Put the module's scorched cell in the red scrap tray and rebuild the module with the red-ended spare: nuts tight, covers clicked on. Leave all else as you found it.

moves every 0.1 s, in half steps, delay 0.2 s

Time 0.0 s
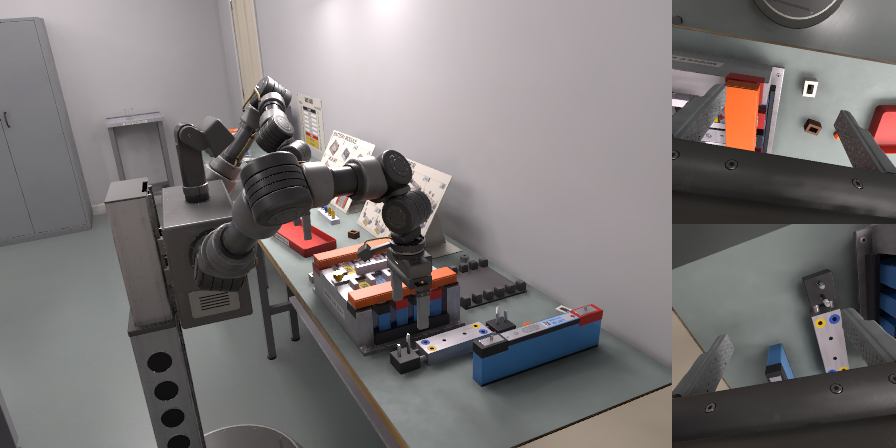C521 R528639484500600500470500595110e472561456 L467635594500600500470500595110e447549654

hold
R500496500 L500496500
R500490500e500490500 L500490500e500490500
R500478500e500478500 L500478500e500478500
R499468502e501466498 L499468502e502466501
R497458501e501458498 L499460502e502458501
R497450501e500452500 L500450500e500452500
R500442500e497448503 L498442499e494448500
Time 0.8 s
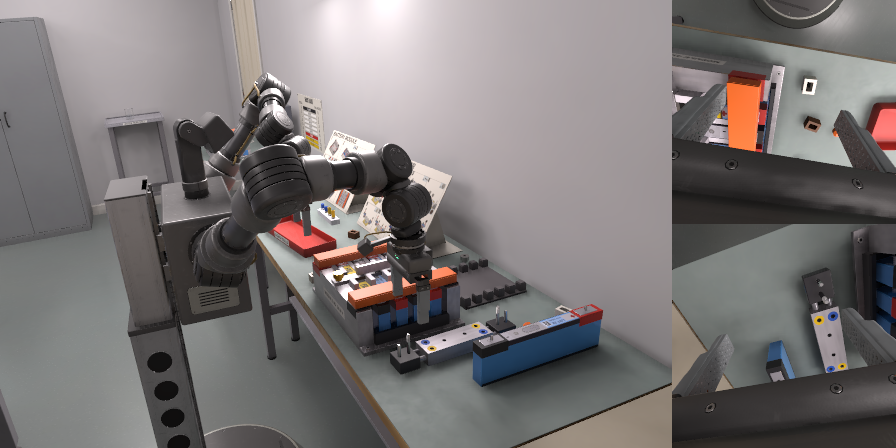C521 R528635484500600500470500595110e472557456 L467631594500600500470500595110e447545654

R500442500e498448506 L498442499e494448500
R500448500e499452502 L499450502e497452501
R500454500e500454500 L500454500e500454500
R500456500e500454500 L500454500e500454500
R500454500e500454500 L500454500e500454500
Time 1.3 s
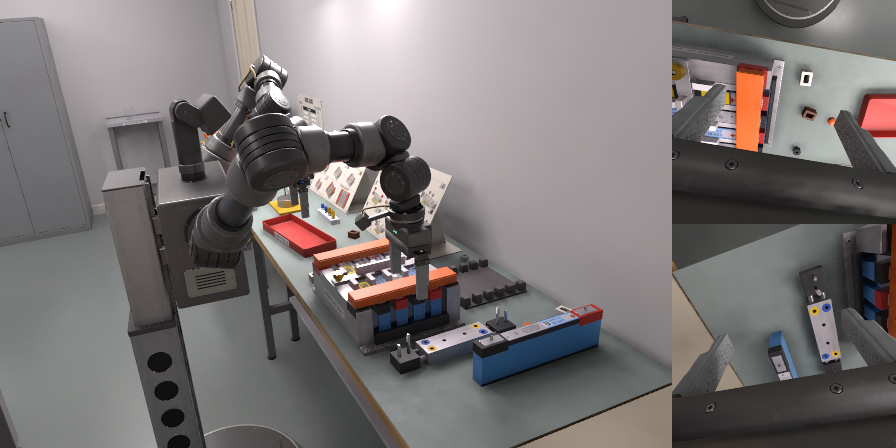C521 R528622484500600500470500595110e472545457 L467618594500600500470500595110e446533654

R500454500e500454500 L500456500e502456501
R500454500e500454500 L500454500e500456500
R500456500e500456500 L500456500e500456500
R500454500e500456500 L500456500e500456500
R500456500e501456498 L499458502e502456501
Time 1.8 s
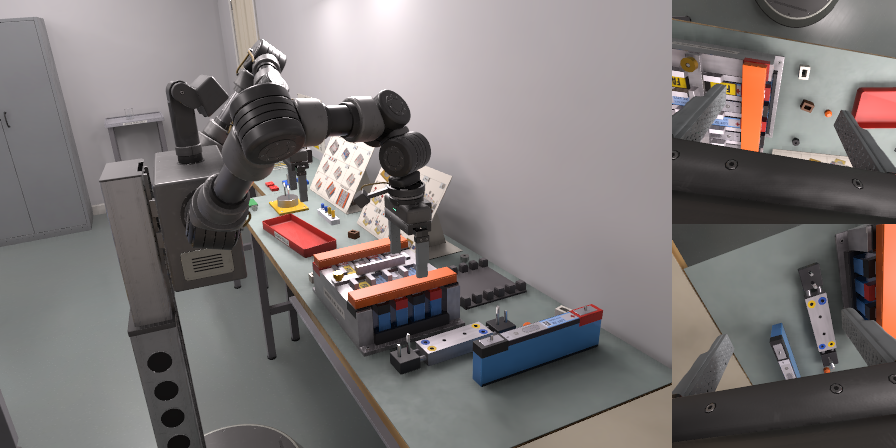C521 R528611484500600500470500595110e472533457 L467606594500600500470500595110e446521654

R500454500e500454500 L499454502e500454500
R499454502e500454500 L500452500e500454500
R499454502e500454500 L500454500e500454500
R500456500e500454500 L498456499e500454500
R500456500e500456500 L500456500e500456500
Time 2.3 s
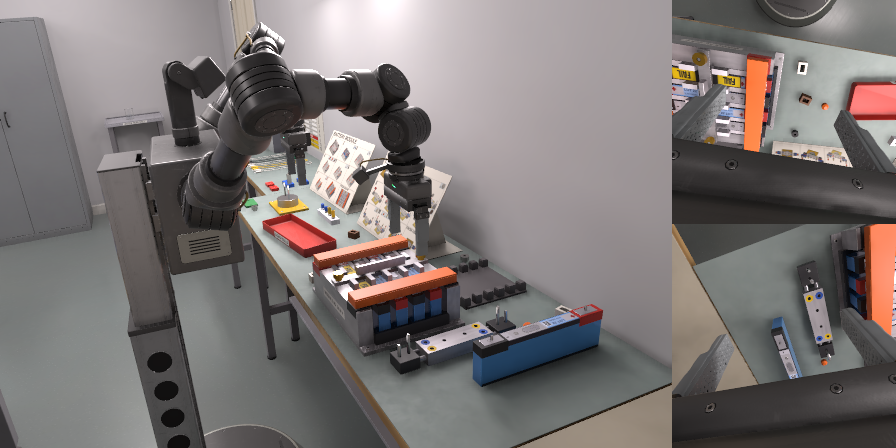C521 R528599484500600500470500595110e472522457 L467595594500600500470500595110e446510654

R500456500e500456500 L500456500e500456500
R500456500e500456500 L500456500e502456501
R500458500e501456498 L499458502e502456501
R497464501e501460496 L499466502e506460500
R497474501e502470494 L499474502e506468500
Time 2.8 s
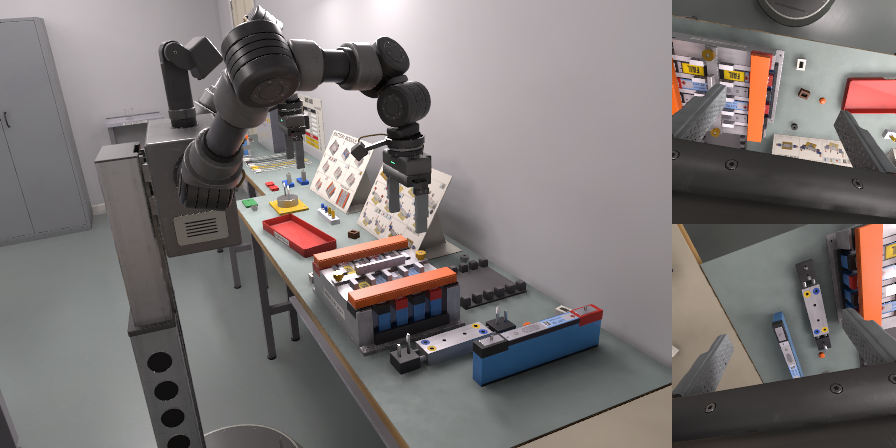C521 R528588484500600500470500595110e472511457 L467584594500600500470500595110e446499654

R500484500e501482496 L500486500e504482500
hold
hold
hold
hold
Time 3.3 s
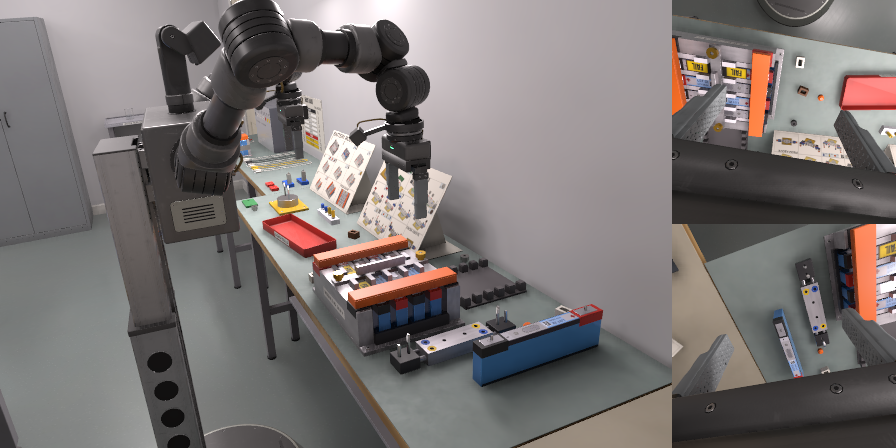C521 R528583484500600500470500595110e472505456 L467579594500600500470500595110e448492654

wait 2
R499500497 L500498500
R498498493503500499500
R496498488506500496500
R494496483508500495500
R493498478508500495500
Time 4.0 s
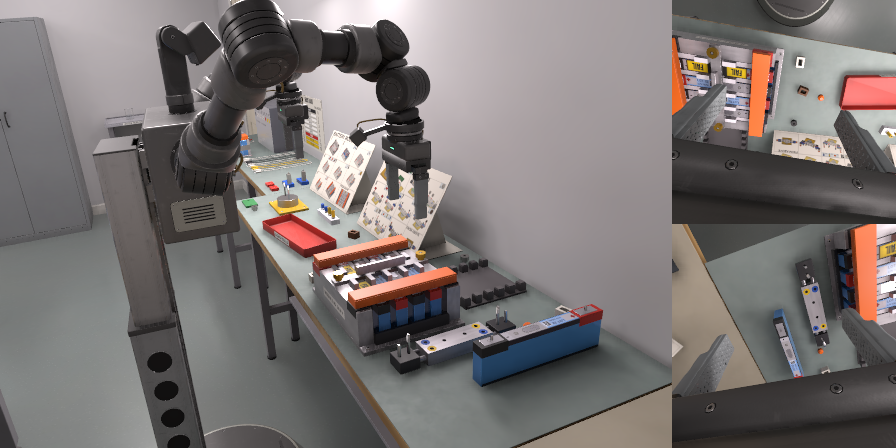C521 R528583483500600500470500595110e472505456 L467579594500600500470500595110e447492654

R494498476510498495500e473514470
R494500476511498494500e468518466
R492500476514498492500e465526458
R492504477516496491500e464536454
R492508477519494490500e465542452
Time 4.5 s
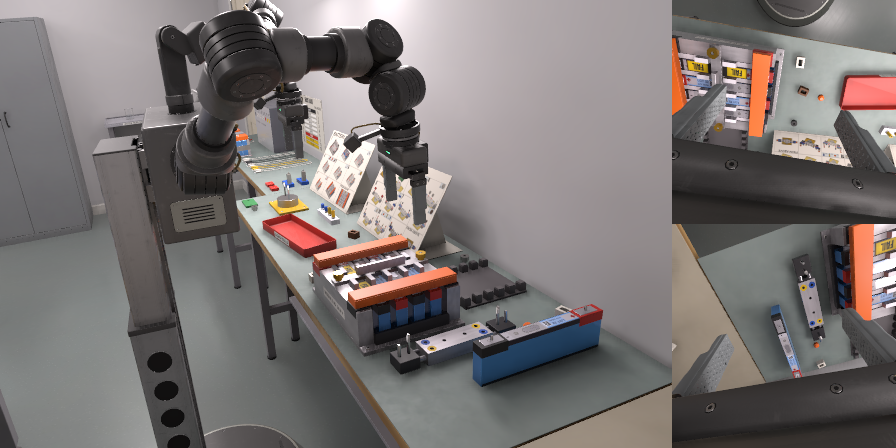C521 R527582478504600508469494595110e465509448 L467578594500600500470500595110e447492654

R493512480519494490500e465550452
R494516487521492489500e469556454
R498520495521490489500
R500522504522486487500
R502522511523484485500
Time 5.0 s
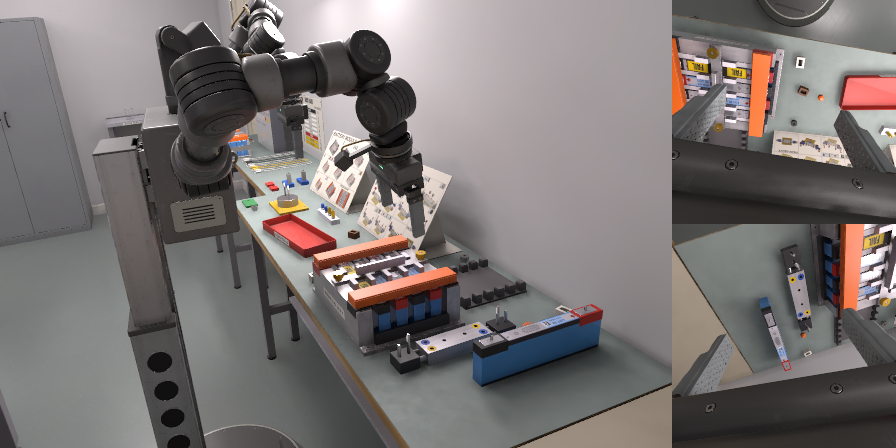C521 R525584473513596525463481591110e457520436 L467579594500600500470500595110e447493654

R506524524525480484500
R512524535526478482500
R516522547527476480500
R519518561525472480500e524592488
R523512575524468477500e537592497
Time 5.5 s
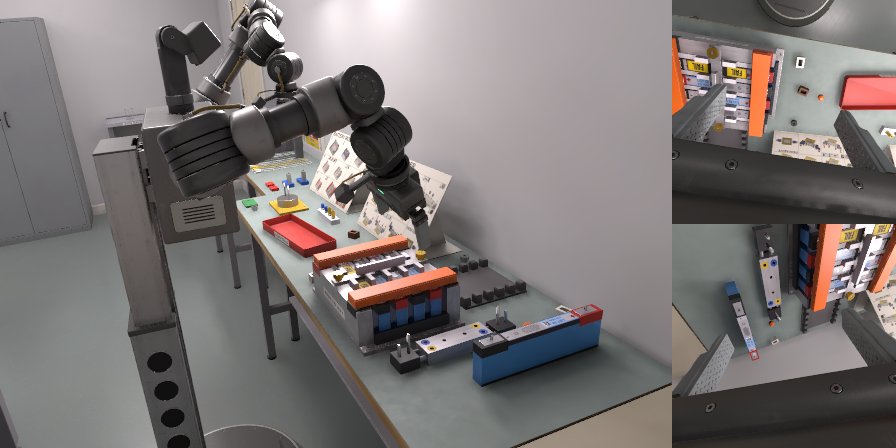C521 R526590476518588545449470580110e453540427 L467578594500600500470500595110e447492654

R526504589523466474500e549586506
R528494599522462472500e558576516
R527484609520460471500e567566526
R523474618519458469500e577554534
R518462625515456467500e583538545
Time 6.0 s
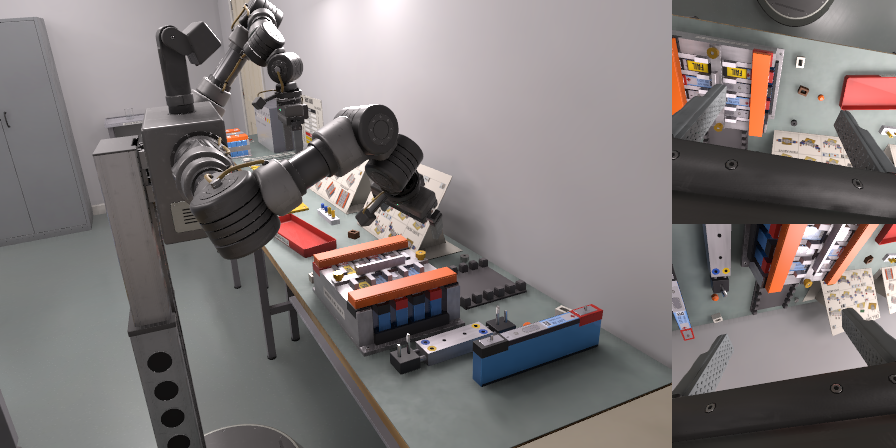C521 R532593495519570568421469554110e463562426 L467578594500600500470500595110e447492654

R512456629512454464500e585522552
R505450633508452462500e590508562
R493448635506450462500e590492567
R483454633502448460500e583480573
R474466629497444458500e583466579
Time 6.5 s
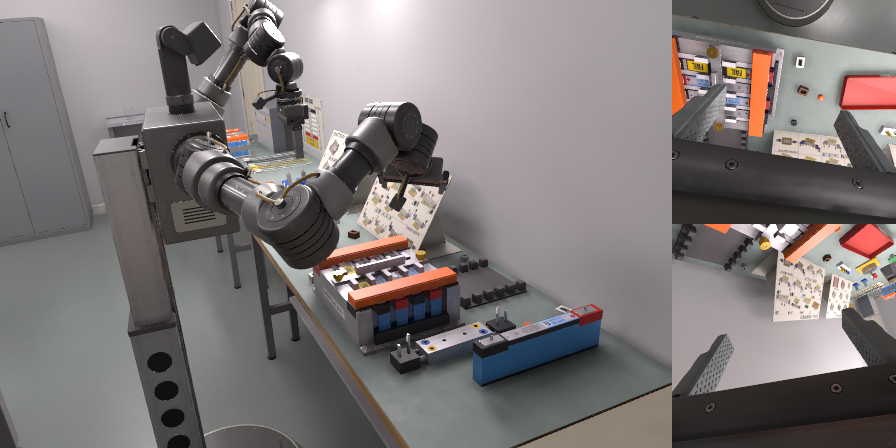C521 R536584526508558581402491516110e484570438 L467578594500600500470500595110e447492654

R465480626491438456500e580450588
R457496616485436456500e573438590
R453508604480434456500e562426595
R454520585477436459500e548420591
R458524565476438461500e534412590
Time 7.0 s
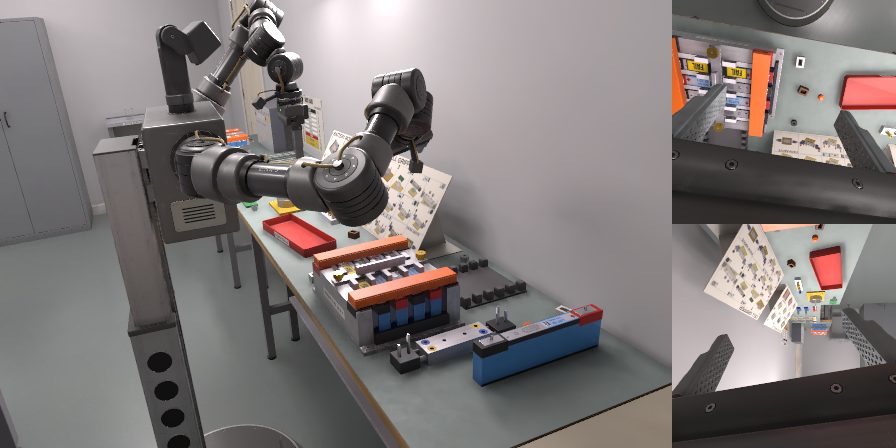C521 R529577558488562577410525465110e504561459 L467578594500600500470500595110e447492654

R464524548476442463500e523412586
R473522532475446465500e511408583
R481520521472450466500e501410580
R490516509472454468500e493414574
R496512500473458470500e486416570
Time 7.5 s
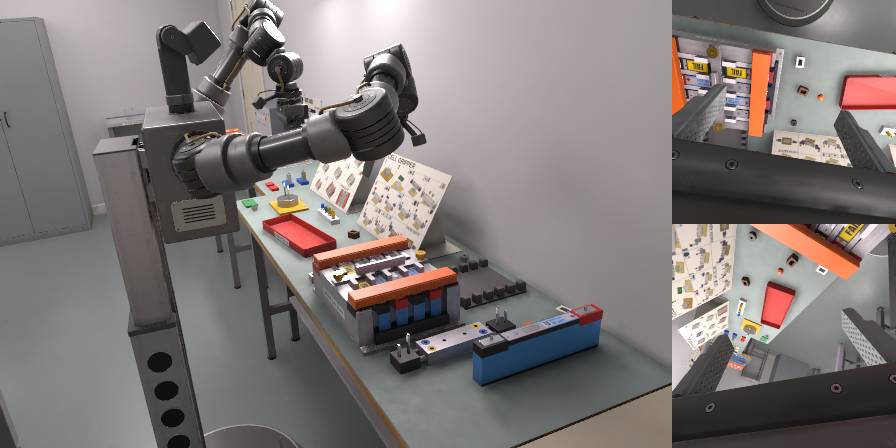C521 R520582573477580555447537424110e513539481 L467578594500600500470500595110e447492654

R503508493474462473500e480420563
R508504486475466475500e476426557
R512500481474470477500e473434554
R512496481477474481500e471442547
R513494482479478483500e472448540
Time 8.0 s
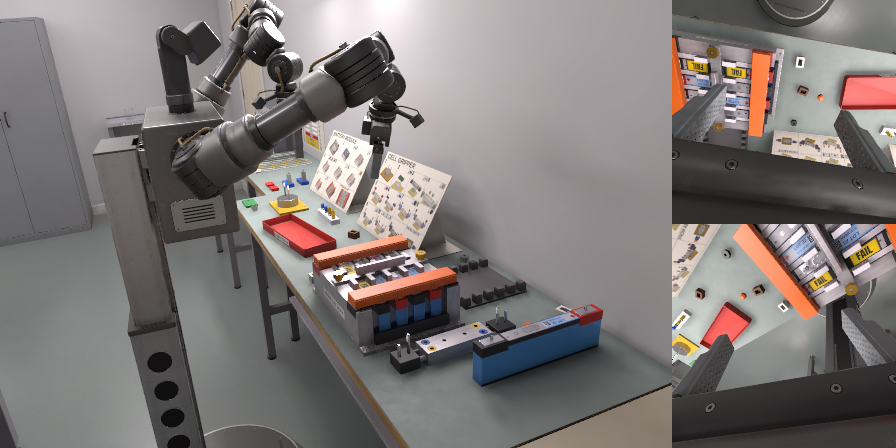C521 R519586574485596524492523403110e509519497 L467578594500600500470500595110e447492654

R513490482482482487500e472454534
R512490481485486488500e475462527
R511492483487490491500e479472520
R508492486490492492500e485478518
R505494491493494495500e489484513
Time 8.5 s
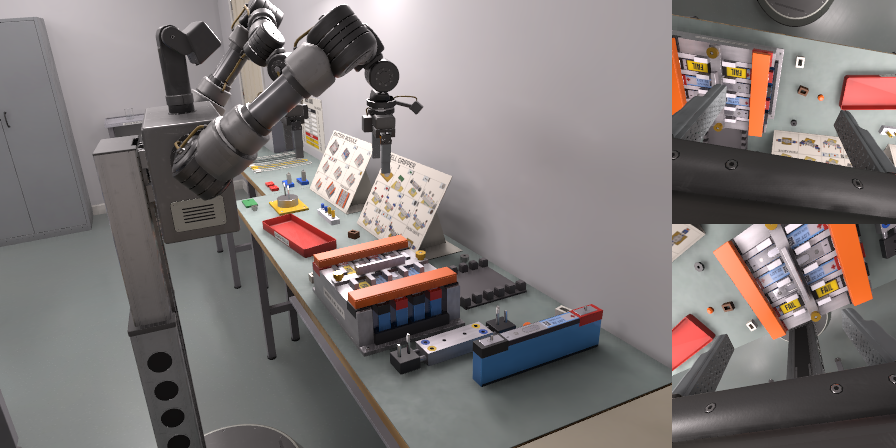C521 R523584569496600506513506401110e502507507 L467579594500600500470500595110e447492654

R504496495
R503498499498500499500
hold
hold
B500500501
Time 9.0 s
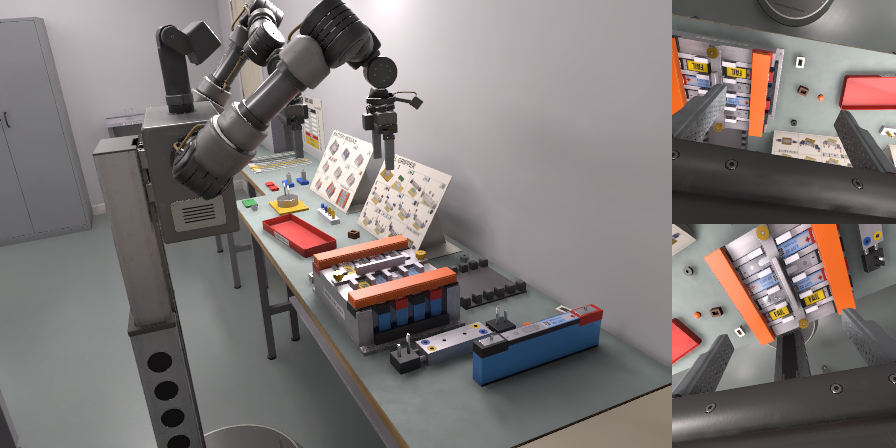C521 R524583567500600500517500401110e500503509 L467578594500600500470500595110e447492654

B500500505
B500500512
B500500521
R499500504 B500500529
L499500504 B500500536
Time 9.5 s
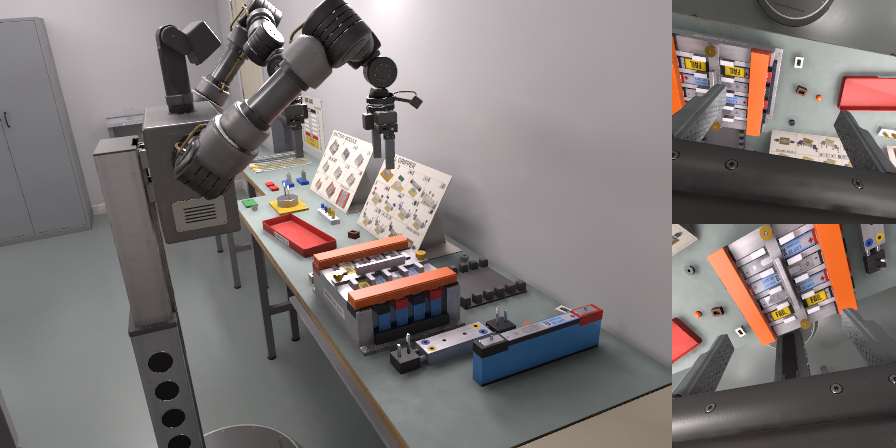C521 R524583570500600500519500402110e501503511 L466578595500600500468500595110e446492655

B500500543
B500500549
R499500502 B500500556
B500500562
B500500567
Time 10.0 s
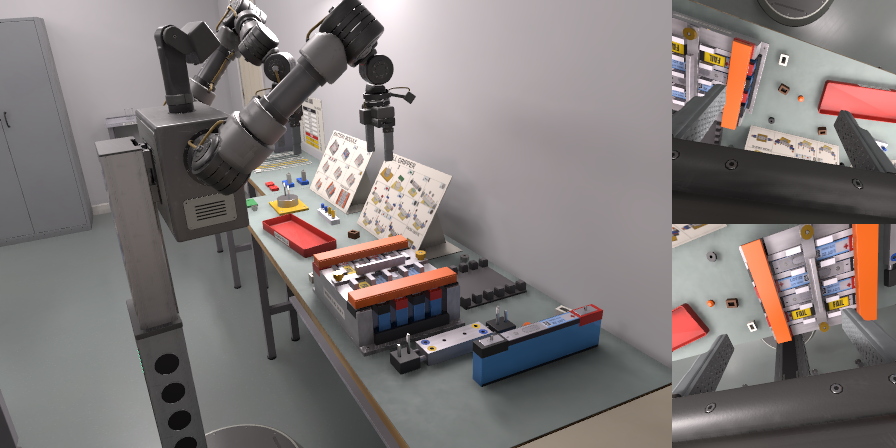C521 R523583590500600500534500406110e508503527 L462579607500600500454500589110e434492662

B500500571
R497498501 L497500501 B500500576
B500500580
B500500582
B500500584
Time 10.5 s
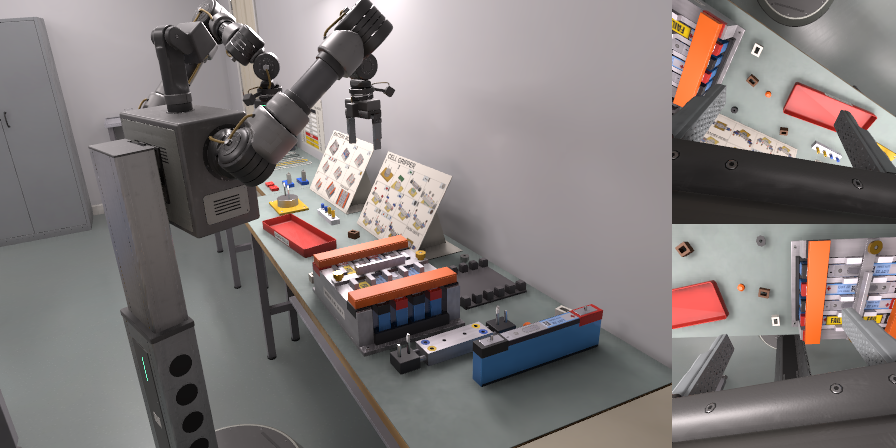C521 R513583624500600500557500418110e515504558 L450579624500600500432500573110e410492670

B500500586
B500500585
B500500586
B500500585
B500500583
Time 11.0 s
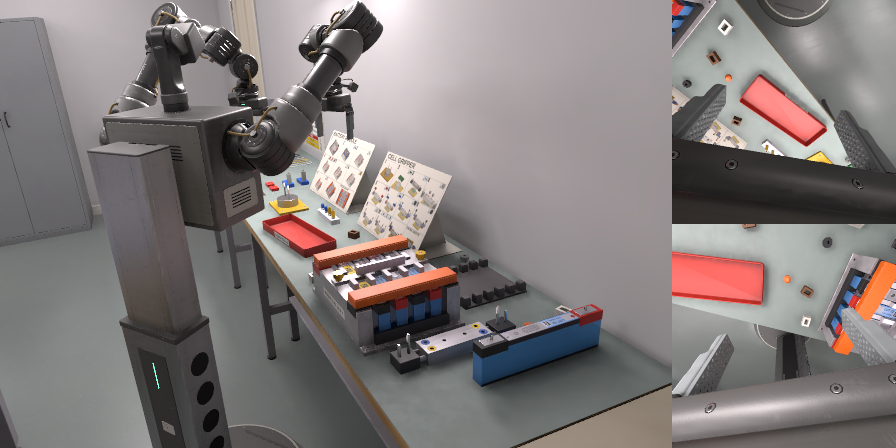C521 R491583659500600500579500439110e513503597 L431579640500600500413500549110e379492671

B500500580
B500500578
B500500574
B500500570
B500500563
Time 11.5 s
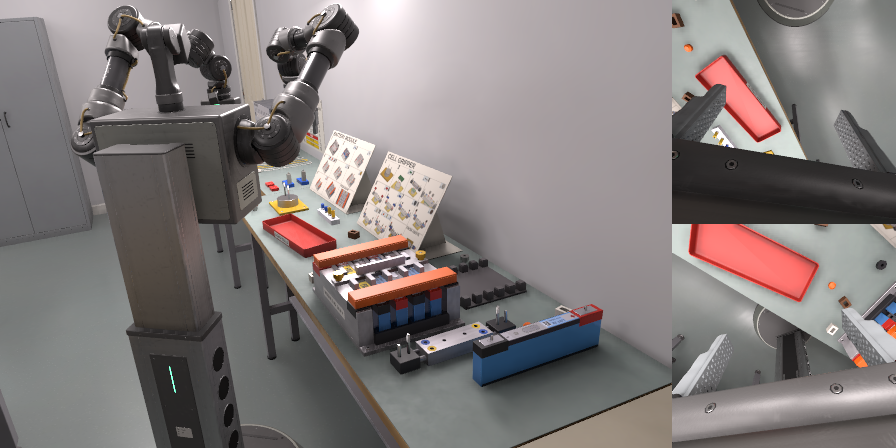C521 R460583685500600500594500465110e500503632 L409579648500600500402500521110e350492662

B500500558
B500500551
R503500499 B500500545
B500500538
R503500499 B500500531
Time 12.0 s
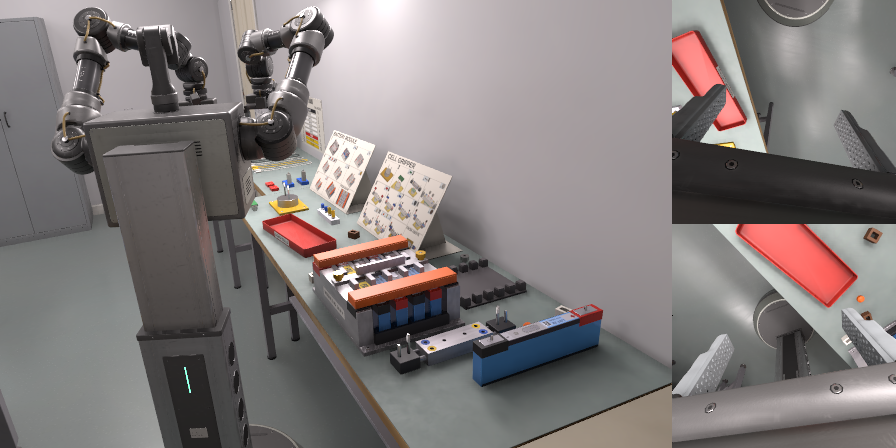C521 R434583697500600500599500487110e483503655 L391579650500600500400500499110e330492650

B500500523
B500500515
R504500500 L504500500 B500500508
B496500502
B485500499
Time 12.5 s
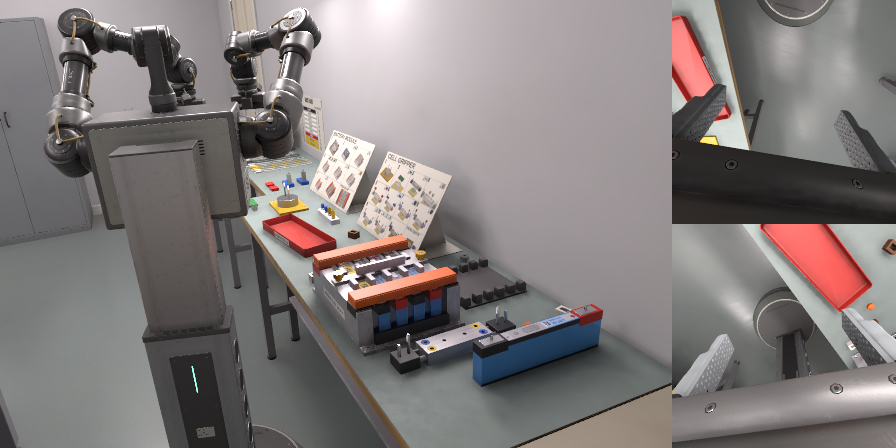C521 R422583700500600500600500496110e474503664 L384579650500600500400500490110e322492644

B471500498
B459500499
L500494483 B449500499
B442500498
B436500498
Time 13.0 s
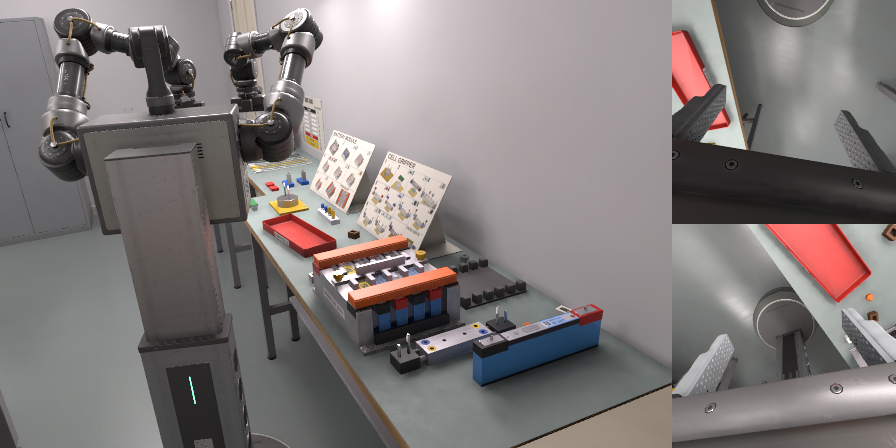C521 R424583688500600499600500496110e475504654 L386579638500600499400500490110e323492633

B436500498
B439500498
B445500498
B454500499
B464500499
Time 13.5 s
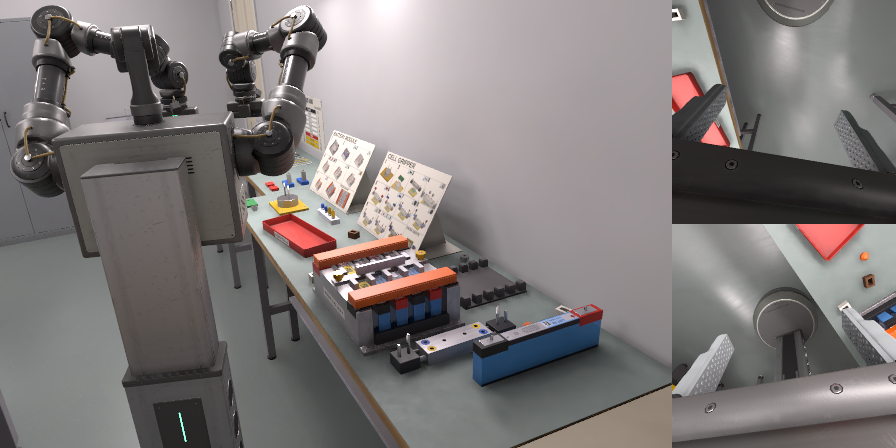C521 R428583654500600500600500495110e479504621 L390578604500600500400500491110e326492601

B478500500
B491500499
B499500495
B501500488
B500500479
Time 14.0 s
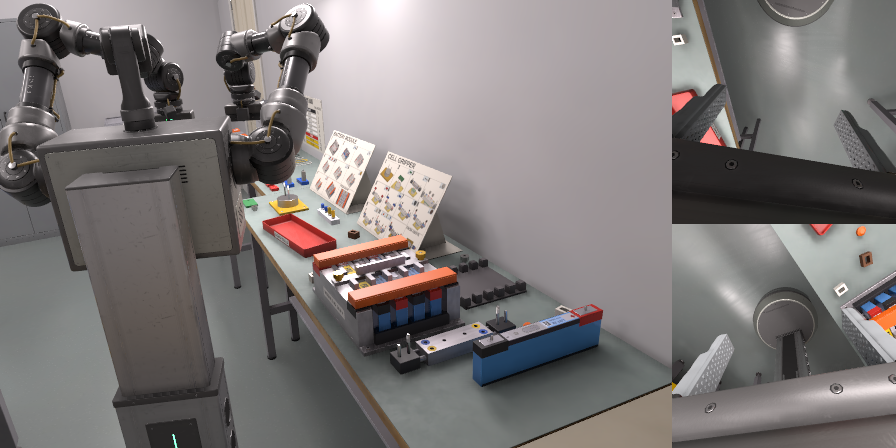C521 R430582640500600500600500495110e481503605 L391578590500600500400500491110e328492585

B500500469
B500500461
R504498495 B500500453
R504500501 B500500446
B500500439
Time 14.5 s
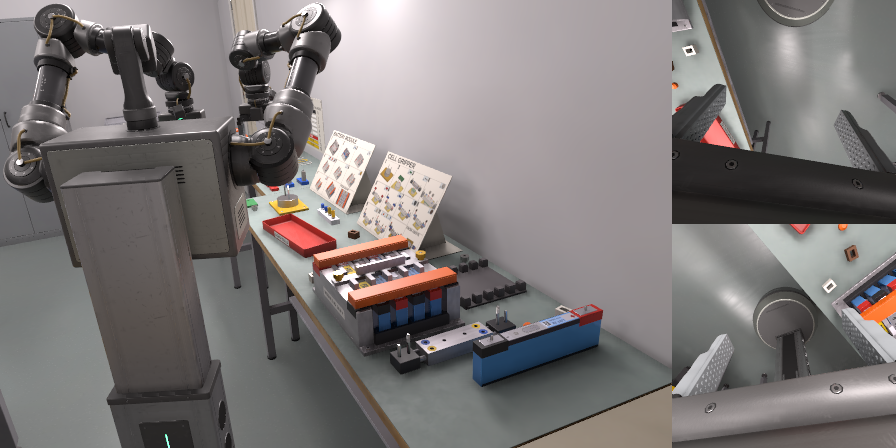C521 R443583636500600500599500484110e488504598 L399578591500600500400500502110e335492591

R502500501 L502500501 B500500433
B500500429
B500500424
B500500421
L500500500 B500500417
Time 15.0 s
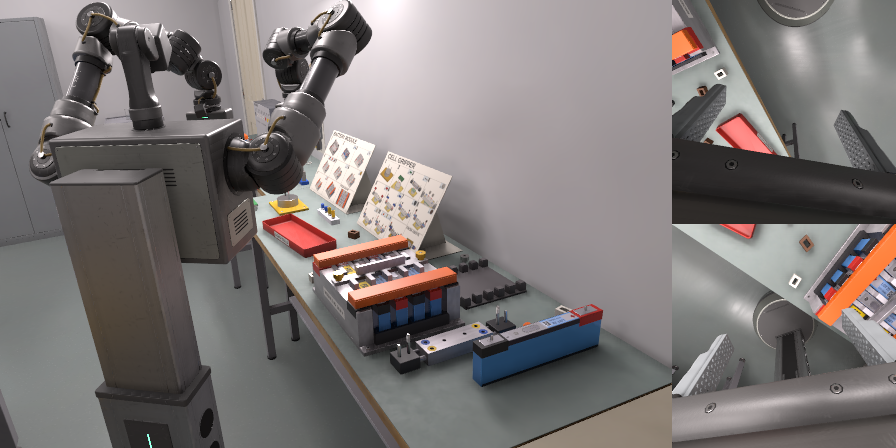C521 R468583625500600500593500464110e506503574 L416579590500600500403500523110e354492603

R500500500 B500500417
B500500416
B500500416
B500500417
B500500420
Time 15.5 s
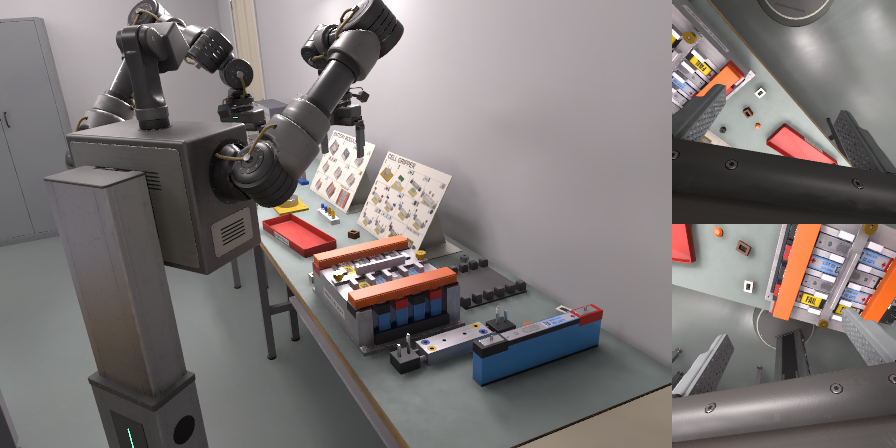C521 R502583595500600500576500435110e519504539 L440579579500600500415500553110e383492612

B500500422
B500500426
B500500430
B500500437
B500500443
